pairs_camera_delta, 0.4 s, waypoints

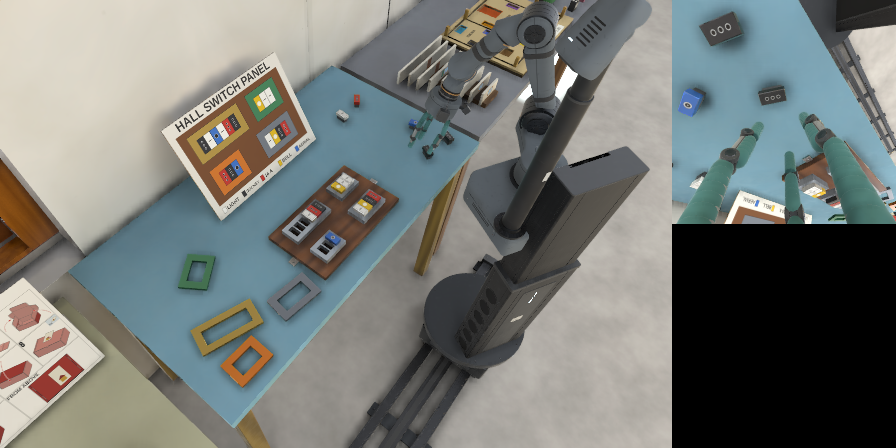R 286 -271 1641, -29 63 72, 76 61 -23, 64. Base. Camera 2219, 1 -57 -82

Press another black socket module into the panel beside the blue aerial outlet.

position x=+23 y=-2 z=+25 rotation rx=+0.4 ry=+1.7 rz=+1.3 | base forward=+0 left=+0 turn_left=+0.0
